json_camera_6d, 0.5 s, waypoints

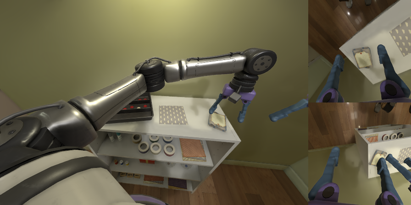R 455 73 338, -16 73 67, -88 -41 23, 100. L 295 49 430, -3 83 55, -89 -28 36, 90. Camera 420, 0 -79 -62
{"right": {"position": [0.455, 0.073, 0.338], "rotation": [-0.443, 0.551, -0.707, -0.882, -0.409, 0.234], "gripper": 0.100}, "left": {"position": [0.295, 0.049, 0.430], "rotation": [-0.459, 0.480, -0.748, -0.888, -0.280, 0.365], "gripper": 0.090}}

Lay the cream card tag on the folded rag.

{"right": {"position": [0.455, 0.073, 0.338], "rotation": [-0.443, 0.551, -0.707, -0.882, -0.409, 0.234], "gripper": 0.100}, "left": {"position": [0.285, 0.044, 0.408], "rotation": [-0.458, 0.474, -0.752, -0.888, -0.280, 0.364], "gripper": 0.090}}
